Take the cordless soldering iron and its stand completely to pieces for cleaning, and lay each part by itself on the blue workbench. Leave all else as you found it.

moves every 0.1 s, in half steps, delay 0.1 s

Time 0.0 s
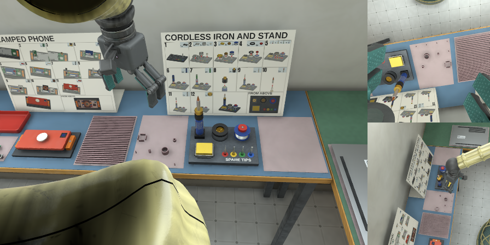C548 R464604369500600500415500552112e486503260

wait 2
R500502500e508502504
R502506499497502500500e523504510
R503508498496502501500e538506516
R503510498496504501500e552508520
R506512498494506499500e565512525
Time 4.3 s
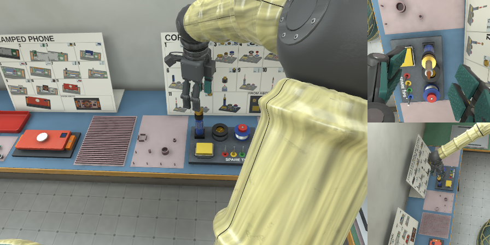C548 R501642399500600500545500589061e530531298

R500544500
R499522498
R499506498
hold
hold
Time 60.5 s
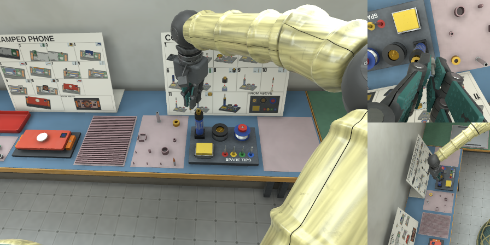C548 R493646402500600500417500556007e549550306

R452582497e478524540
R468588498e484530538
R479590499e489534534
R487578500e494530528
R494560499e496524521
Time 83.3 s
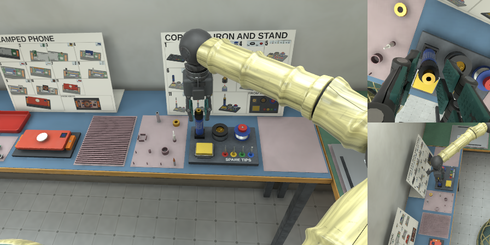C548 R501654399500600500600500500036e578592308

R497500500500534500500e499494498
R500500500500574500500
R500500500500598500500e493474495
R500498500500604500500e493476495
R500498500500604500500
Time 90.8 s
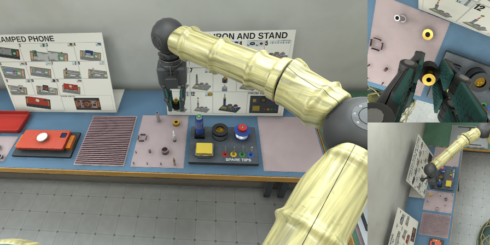C548 R480652410501600499599499485023e560589324

R435524528503588500500e444490536
R438530528500592500500e443490535
R441532529500592500500e442492533
R443536527500590500500e442492530
R449542525500590500500e445496528
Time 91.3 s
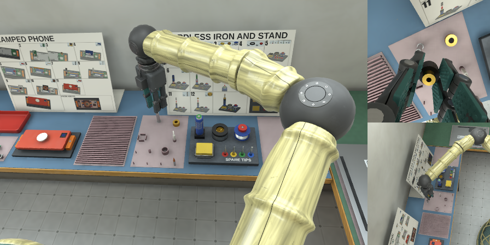C548 R463660418501600499556499417023e544587334

R453548521502592499500e450498524
R460556517502592499500e456502522
R473558511500584500500e465504517
R485554507501574502500e479506512
R494532502501546502500
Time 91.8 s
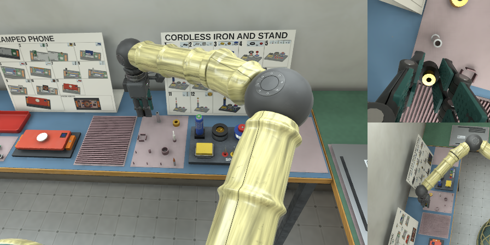C548 R453674423501600499479499402023e533588339

R497510500
hold
hold
R500510500
R500520500
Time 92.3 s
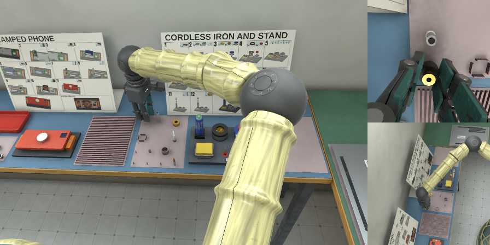C548 R453677423500600500466500406023e533588340

R500522500
R500516500
R500508500
hold
hold
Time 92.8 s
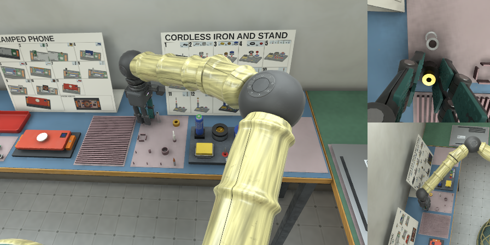C548 R453681423500600500466500406023e532590340

R500502500500500500515
R500502500500500500512
hold
hold
hold
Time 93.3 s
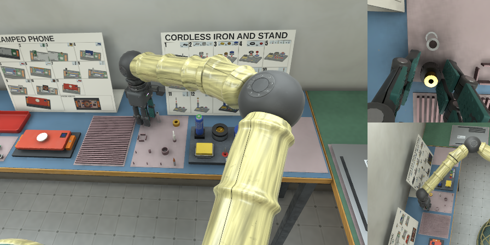C548 R453681423500600500466500406036e532590340

hold
R500474500
R502446499e504476489
R508420494e511464481
R518412491e517458476
R536412484e531456468
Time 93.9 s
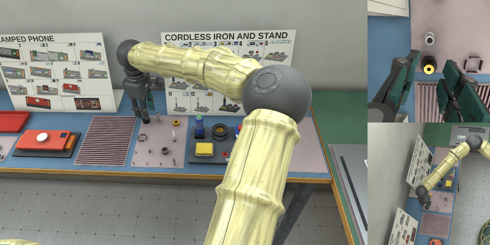C548 R455666422500600500466500406036e534583337

R554424475500502500500e545458460
R569438468500510500500e556460451
R577450462499518498500e560464447
R583462460497526500500e564470445
R587472459497532500500e563472441
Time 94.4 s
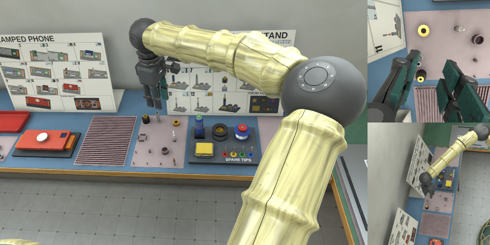C548 R472650413500600500455500411036e549572323

R590478460500534500500e561474439
R589484458500534500500e560478437
R589494458497532500500e557484440
R583510460497532500500e554492445
R562526472499528498500e540502463
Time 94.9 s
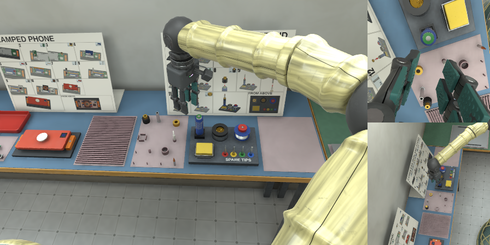C548 R496648401500600500430500429036e565567306

R535536483499520498500
R513528494499510498500
R504510499
hold
hold
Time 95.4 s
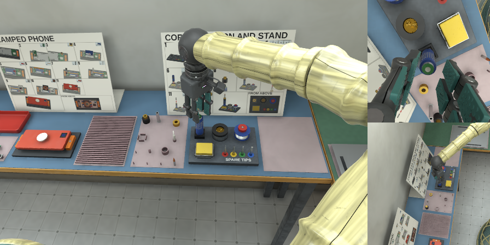C548 R501653399501600500423501436036e568568304

R498512501500500500492
R500524503
R500518503
hold
hold
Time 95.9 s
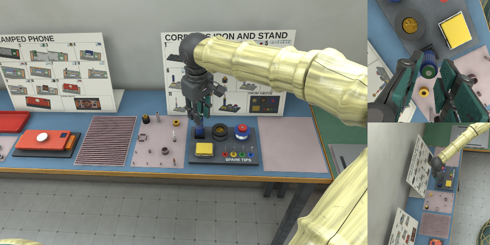C548 R501656400501600500423500436028e568569305

hold
hold
hold
R500500500498500501472
hold
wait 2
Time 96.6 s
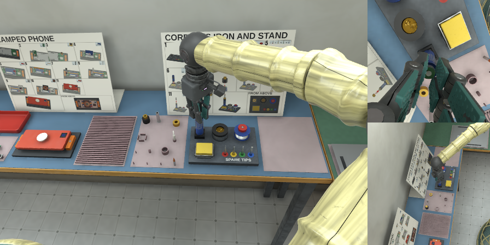C548 R501656399500600499423500436013e568570305

hold
hold
R497488500
R497472500
R498454501e499484488
R500444500e500484487
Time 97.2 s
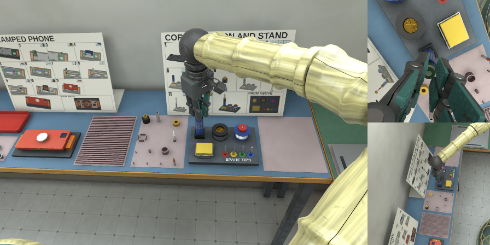C548 R501651399500600500423500436013e567567304

R500440500e497480487
R496442501e493478491
R474456505500498500500e481482505
R451478513500494500500e470488521
R432508518500492500500e461500538
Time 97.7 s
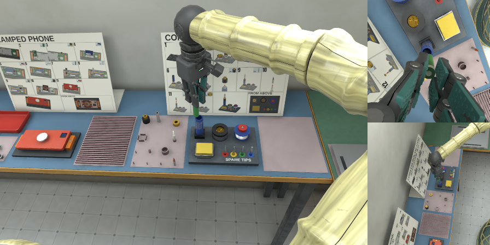C548 R497639400500600500424500435013e565563302

R421530519500492500500e454508549
R416540520500492500500e452514553
R416542520502492499500e451516551
R418544519503492500500e451520551
R420548517501492502500e450522550
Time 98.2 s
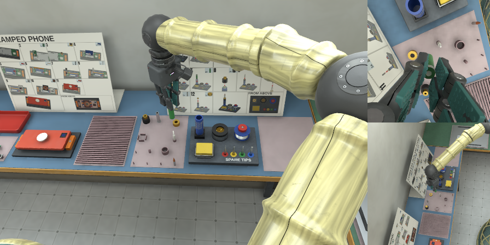C548 R474649407501600500430500429013e551566318

R425554518501490502500e451526548
R431560516500490500500e456530545
R450560511501492502500e470532536
R472554507e484528525
R491542502501498502500e496520514
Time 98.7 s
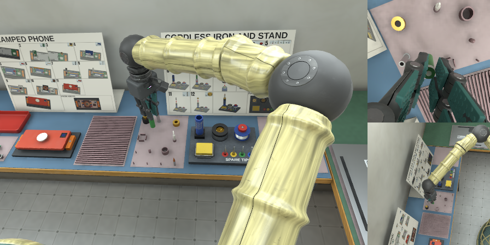C548 R459664411500600500435500424013e541574329

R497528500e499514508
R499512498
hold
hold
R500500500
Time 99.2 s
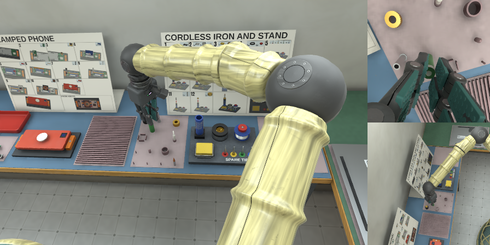C548 R459668411500600500436500424013e541576330

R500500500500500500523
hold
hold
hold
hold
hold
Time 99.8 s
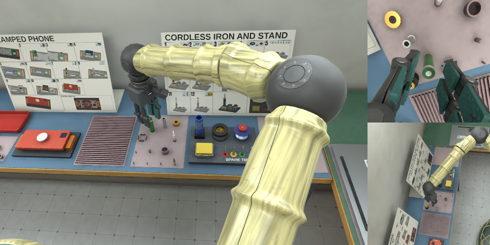C548 R459668411500600500436500424036e541576330

R510474497500502500500
R528450493500504500500
R559442484500508500500e540472461
R587454478499510498500e562480449
R604466477500512500500e570482443
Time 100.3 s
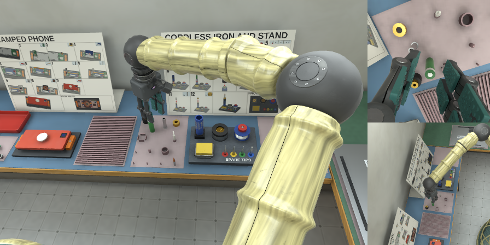C548 R468659408500600500432500426036e549570322

R607472474500512500500e569484438
R606474473499512498500e566488438
R601482474497510500500e561494442
R584500480499510498500e549502456
R557520485499508498500
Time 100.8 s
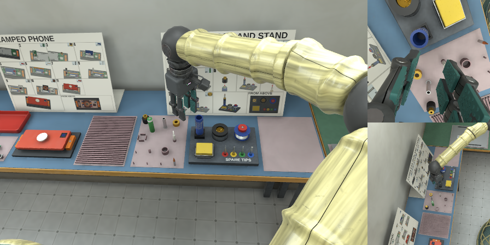C548 R495652401500600500425500434036e566568306

R528518493
hold
hold
hold
R500518500
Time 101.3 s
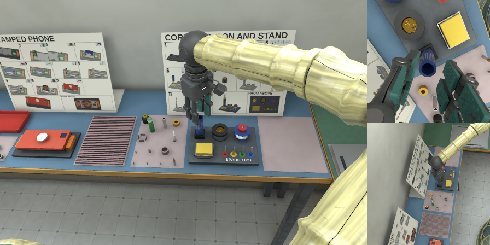C548 R501655399500600500423500436036e568569305

R501532502
R500536503
R498528501
R499516498
hold
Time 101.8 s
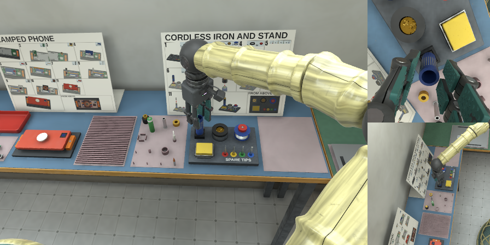C548 R501662400500600500423500436036e568571306

R500500500
hold
R500500500500500500464
hold
hold
hold
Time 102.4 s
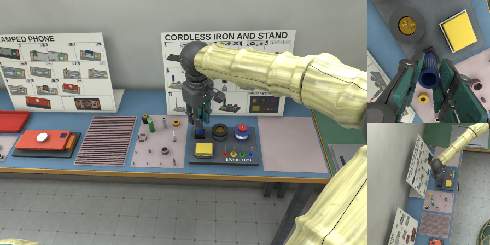C548 R501662399500600500423500436022e568571306

R497500500
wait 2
R497482500e503498495
R496464501e502494493
R482444509500498500500
R463448521501494502500
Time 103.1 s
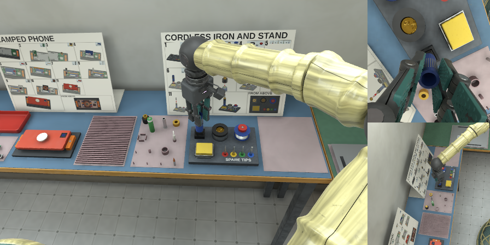C548 R499656400500600500424500435022e567569306

R443460537500492500500
R425472547500492500500e441496551
R417480550500492500500e436504555
R417486550500492500500e434506555
R419494549501492502500e432510553
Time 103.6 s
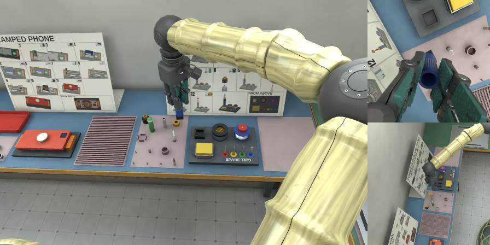C548 R481648412500600499429499430022e551568319

R419508549503490500500e434516555
R429534543503490500500e441526551
R443554535500492500500e455536546
R465562520501494502500e475538533
R485554510503494500500e492530519
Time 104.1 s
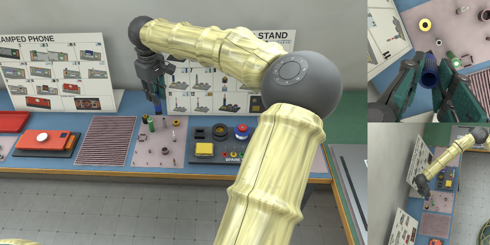C548 R464658423500600499434499425022e538576332

R496532501e501516507
Re501504502
R502500499
hold
hold
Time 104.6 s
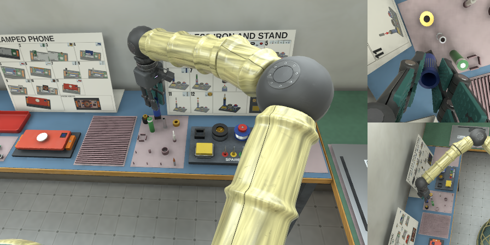C548 R464662423500600500436500423022e538578333

hold
R499510498
R500520500
R500522500
R500516500
R499508498
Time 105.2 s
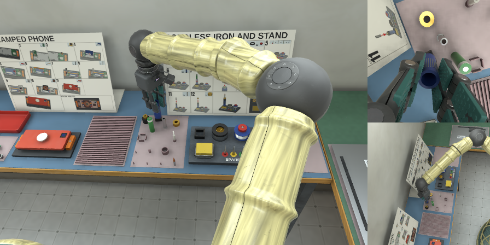C548 R464666423500600500436500423022e538579333

hold
hold
R500502500498500501515
R500502500498500501512
R500500500500500500500
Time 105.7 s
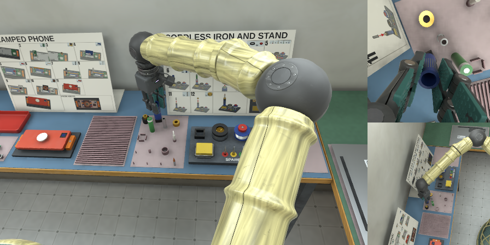C548 R464667423500600500436500423036e538580333

hold
hold
hold
R500472500
R506446498e504476486
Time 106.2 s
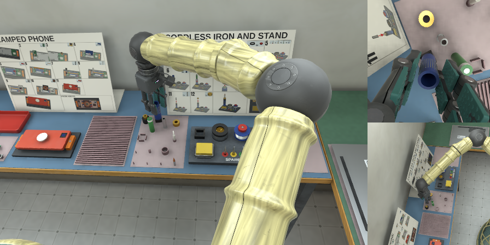C548 R464666423500600500436500423034e537578333

R532440485e529474472
R563458471e555478460
R588480464e570484450
R593500460e574494449
R593514457e574502449
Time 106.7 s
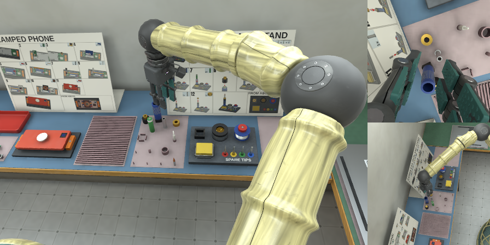C548 R478655416500600500436500423034e551573322

R595518459e572502446
R596516457e569504446
R595516459e568508444
R595518459e564508442
R590518460e560510443
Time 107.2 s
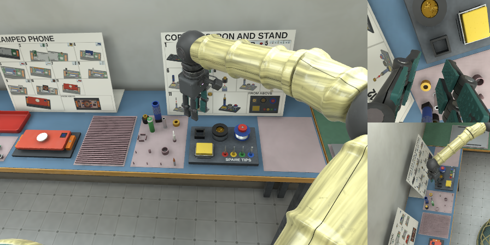C548 R504660405500600500436500423034e570575306

R572522466e547512456
R550526476e532514472
R525518490
hold
hold
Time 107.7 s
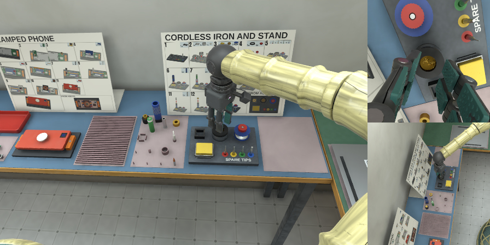C548 R518665398500600500436500423034e578577299

hold
R500500500500500500532
hold
hold
hold
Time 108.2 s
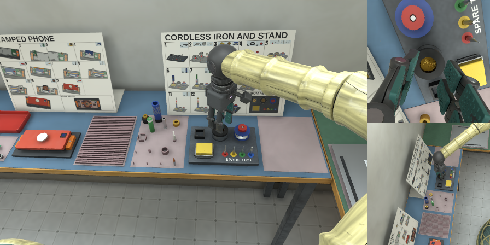C548 R518665398500600500436500423060e578577299

R498502501
R498518501
R500534500
R500538500
R500530500e502516506
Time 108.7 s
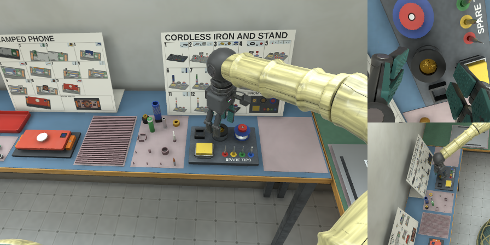C548 R518670398500600500436500423066e578579300

R499516498e502512503
R499506498e501506502
Re500498500
hold
R498500501500500500460
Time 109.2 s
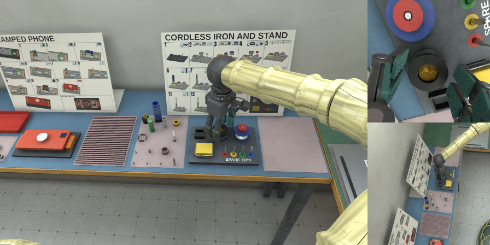C548 R518673398500600500436500423066e578580301

R500500500500500500460
R500500500500500500460
R500500500500500500490
R500500500500500500490
R500500500500500500490
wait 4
R500486500
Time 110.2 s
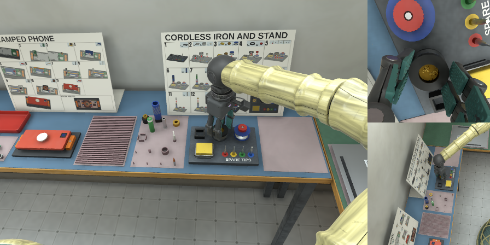C548 R518673398500600500436500423052e578580301

R497470500
R492446499502492499500e498482491
R483434498500484500500e494478492
R449446494500478500500e481478508
R415470488499474498500e469484525
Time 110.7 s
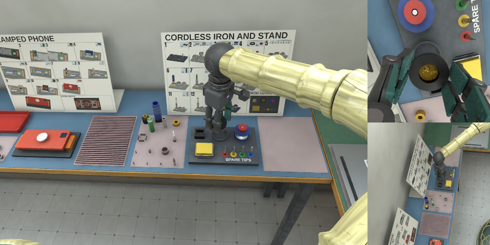C548 R513661397499600500444500417052e576575300

R396490488499472498500e461488538
R393496487500474500500e458492541
R395500486501474502500e458494541
R395500486500474503500e455496540
R395500486498474501500e452498543
